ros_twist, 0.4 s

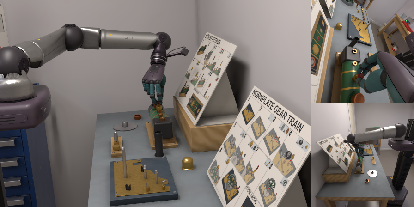R 538 202 139, 2 -3 -100, -43 -90 2, 9, tips 14 36 124, 24 57 125, 6 61 125, -10 43 56, -22 42 51. Base. Camera 416 -1391 584, 6 96 -27, 99 -8 -6

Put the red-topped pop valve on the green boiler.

twist: {linear: {x: 0.002, y: -0.006, z: 0.003}, angular: {x: -0.01, y: 0.01, z: -1.66}}
gripper: {position: 0.000}
thumb: {thumb_x: 0.000, thumb_y: 0.000, thumb_z: 0.000}
index: {index_x: 0.000, index_y: 0.000, index_z: 0.000}
middle: {middle_x: 0.000, middle_y: 0.000, middle_z: 0.000}
ring: {ring_x: 0.000, ring_y: 0.000, ring_z: 0.000}
little: {little_x: 0.000, little_y: 0.000, little_z: 0.000}
cmd_vel: {linear: {x: 0.000, y: 0.000}, angular: {z: 0.000}}
